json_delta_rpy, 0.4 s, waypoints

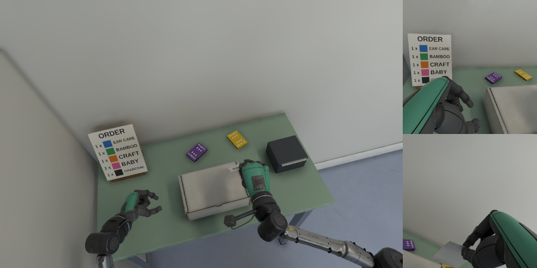R 679 24 205, 69 7 -72, 72 -5 69, 0, tips 15 38 124, 17 48 125, 7 45 63, -10 43 56, -22 42 51. L 631 315 156, 16 -63 -76, -97 -24 -1, 11, tips 15 -28 124, 15 -65 125, 6 -44 75, -10 -40 66, -21 -39 60. Base. Camera 308 149 933, 59 -2 -81, -14 -99 -8

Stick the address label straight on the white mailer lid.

{"right": {"position": {"x": -1.4, "y": 83.6, "z": -9.6}, "rotation": {"roll": 0.3, "pitch": -0.1, "yaw": -0.1}, "thumb": {"thumb_x": 0.9, "thumb_y": 8.3, "thumb_z": -2.6}, "index": {"index_x": 1.4, "index_y": -8.1, "index_z": -3.4}, "middle": {"middle_x": 0.0, "middle_y": 0.1, "middle_z": 0.0}, "ring": {"ring_x": 0.2, "ring_y": -0.5, "ring_z": 0.1}, "little": {"little_x": 0.5, "little_y": -0.5, "little_z": 0.8}}, "left": {"position": {"x": 10.6, "y": -17.1, "z": 0.1}, "rotation": {"roll": 0.1, "pitch": 0.0, "yaw": -0.5}, "thumb": {"thumb_x": 0.1, "thumb_y": 0.2, "thumb_z": 0.0}, "index": {"index_x": -0.1, "index_y": -0.3, "index_z": 0.0}, "middle": {"middle_x": -0.1, "middle_y": 0.0, "middle_z": -0.2}, "ring": {"ring_x": -0.1, "ring_y": -0.1, "ring_z": 0.6}, "little": {"little_x": 0.3, "little_y": 0.2, "little_z": 0.2}}, "base": {"forward": 0.1, "left": 0.0, "turn_left": 0.0}}
